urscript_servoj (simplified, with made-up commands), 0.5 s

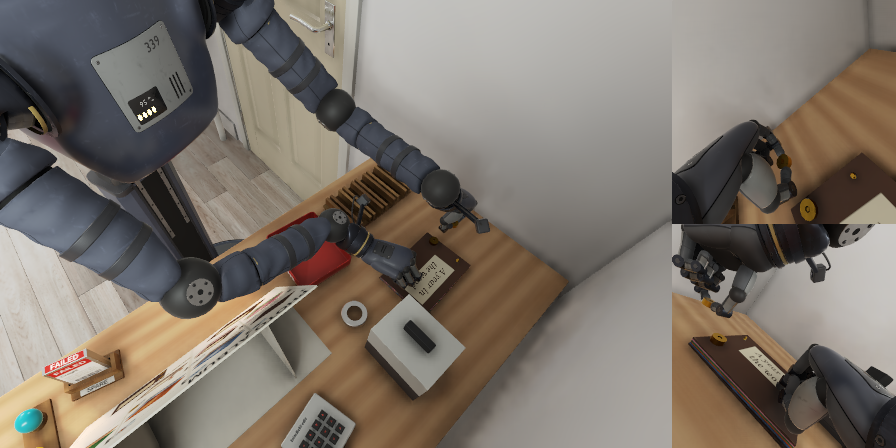R joints 40 -4 -86 63 -32 -64 98, 572 122 21, 52 5 -85, 85 6 52, 0, tips 21 44 80, 17 51 125, 6 44 75, -10 40 66, -22 39 60. L joints 34 18 -32 71 -6 -92 86, 607 299 39, 0 0 -100, -40 -92 0, 8, tips 18 -30 106, 18 -63 108, 6 -45 65, -10 -42 58, -22 -41 52. Torso joints 761. Base. Camera 575 -278 743, -25 51 -82, 87 49 3
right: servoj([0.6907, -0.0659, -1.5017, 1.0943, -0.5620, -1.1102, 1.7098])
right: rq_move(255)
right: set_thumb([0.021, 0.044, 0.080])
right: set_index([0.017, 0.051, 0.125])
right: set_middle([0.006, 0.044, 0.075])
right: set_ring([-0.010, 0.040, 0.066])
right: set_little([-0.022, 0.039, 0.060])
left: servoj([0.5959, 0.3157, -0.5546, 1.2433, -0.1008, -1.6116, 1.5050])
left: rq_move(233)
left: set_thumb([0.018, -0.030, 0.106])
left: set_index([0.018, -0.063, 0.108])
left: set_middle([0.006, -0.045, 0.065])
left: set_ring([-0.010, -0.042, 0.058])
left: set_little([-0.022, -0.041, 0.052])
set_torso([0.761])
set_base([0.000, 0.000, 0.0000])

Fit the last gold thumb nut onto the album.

right: servoj([0.6824, -0.0778, -1.5073, 1.0434, -0.5511, -1.0848, 1.7192])
right: set_thumb([0.021, 0.045, 0.080])
right: set_index([0.018, 0.044, 0.122])
right: set_middle([0.006, 0.044, 0.074])
left: servoj([0.8282, 0.0537, -0.5674, 0.7698, -0.1894, -1.6410, 1.7700])
left: rq_move(255)
left: set_thumb([0.018, -0.033, 0.105])
left: set_index([0.019, -0.058, 0.106])
left: set_middle([0.006, -0.044, 0.065])
left: set_ring([-0.010, -0.041, 0.058])
left: set_little([-0.021, -0.041, 0.052])
set_base([0.000, 0.000, 0.0002])
